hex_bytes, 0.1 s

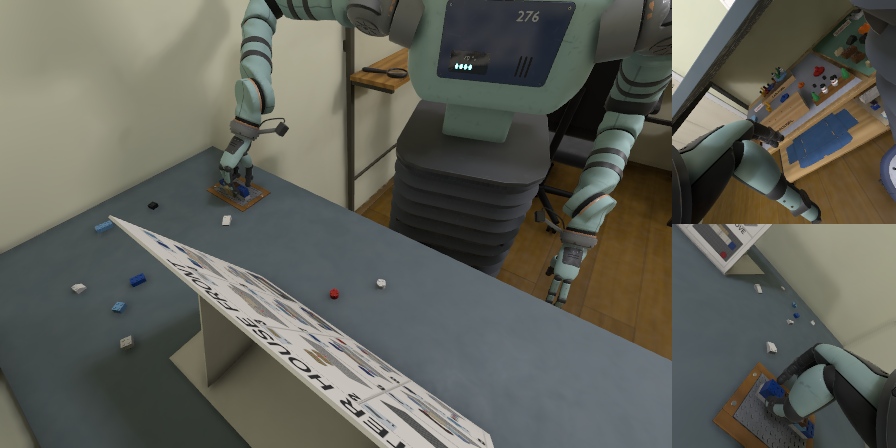R -239 449 619, 0 100 0, -65 0 -76, 11, tips 13 22 104, 13 55 105, 6 37 56. L 471 645 453, 0 100 0, 40 0 92, 81, tips 13 10 103, 18 -89 104, 3 -90 105. Base. Camera 1286, -3 68 73, 100 4 0

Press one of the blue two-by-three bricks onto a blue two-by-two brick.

7F27E97CB800800800DD1800800800800800800800800800800800800800800800000800800800800800800800800800800800800
